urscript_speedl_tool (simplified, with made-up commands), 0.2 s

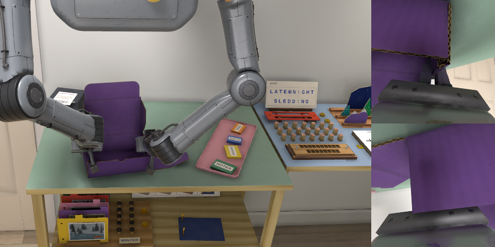R -74 818 1252, -23 54 81, -96 0 -28, 2. L -272 821 1193, -21 70 68, -96 -3 -27, 14. Base. Camera 870, 4 50 86, 100 -8 0

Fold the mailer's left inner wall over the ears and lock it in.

right: speedl(in_tool([0.000, 0.000, 0.000, 0.00, 0.00, 0.00]), a=5)
right: rq_move(242)
left: speedl(in_tool([0.007, -0.004, -0.010, -0.04, -0.01, -0.02]), a=5)
left: rq_move(225)
set_base([0.000, 0.000, 0.00])
